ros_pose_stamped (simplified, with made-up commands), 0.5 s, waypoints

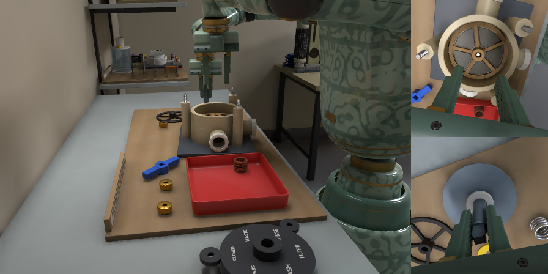R 484 -283 75, 0 0 -100, -100 10 0, 17. L 490 5 188, -1 -1 -100, -99 11 1, 41. Base. Camera 621 858 372, -11 -92 -37, -99 12 -2
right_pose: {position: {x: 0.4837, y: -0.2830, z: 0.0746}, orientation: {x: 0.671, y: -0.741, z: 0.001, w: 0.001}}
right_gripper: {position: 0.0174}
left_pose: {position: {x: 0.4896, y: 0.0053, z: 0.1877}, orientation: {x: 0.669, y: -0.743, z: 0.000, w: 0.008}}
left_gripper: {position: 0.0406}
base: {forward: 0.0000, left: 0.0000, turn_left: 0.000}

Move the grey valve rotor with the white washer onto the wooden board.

right_pose: {position: {x: 0.4834, y: -0.2831, z: 0.0739}, orientation: {x: 0.671, y: -0.741, z: 0.001, w: 0.001}}
right_gripper: {position: 0.0420}
left_pose: {position: {x: 0.4902, y: 0.0050, z: 0.1461}, orientation: {x: 0.669, y: -0.743, z: 0.000, w: 0.008}}
